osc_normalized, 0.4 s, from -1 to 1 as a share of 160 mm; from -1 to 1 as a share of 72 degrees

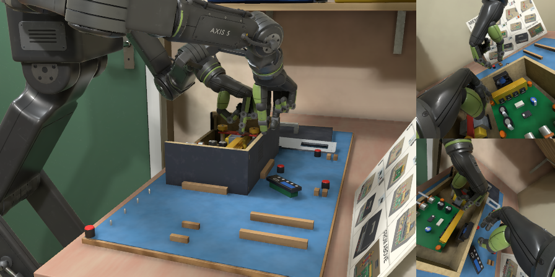R 502 -139 136, 0 0 -100, 26 96 0, 24, tips 15 28 124, 24 66 126, 7 66 125, -10 40 66, -21 39 60. L 441 -63 103, 16 -27 -95, -95 22 -22, 0, tips 21 -44 81, 18 -48 125, 6 -44 75, -10 -40 66, -22 -38 60. Base. Camera 532 -1081 390, -16 94 -29, 99 16 -1

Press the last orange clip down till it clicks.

[0.000, 0.000, 0.000, 0.000, 0.000, 0.000, 0.50, 0.000, 0.000, 0.000, 0.000, 0.000, 0.000, 0.000, 0.000, 0.000, 0.000, 0.000, 0.000, 0.000, 0.000, 0.000, 0.005, 0.035, -0.126, -0.005, 0.010, 0.018, 1.00, 0.000, 0.000, 0.000, 0.000, 0.000, 0.000, 0.000, 0.000, 0.000, 0.000, 0.000, 0.000, 0.000, 0.000, 0.000, 0.000, 0.000, 0.000]
